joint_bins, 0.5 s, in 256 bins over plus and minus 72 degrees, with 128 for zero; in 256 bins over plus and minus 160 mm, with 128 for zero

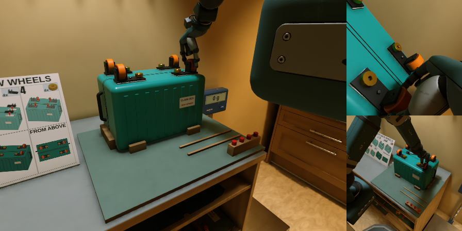R joints 22 38 112 -8 -15, 584 -202 284, -3 -16 -99, 99 -17 0, 33, tips 15 13 125, 15 77 126, 7 44 65. Torso joints 853. Base. Camera 57 334 399, 69 -60 -41, -65 -76 1

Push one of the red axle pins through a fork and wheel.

128 128 128 128 128 107 128 126 128 128 131 128 128 127 135 128 128 128 128
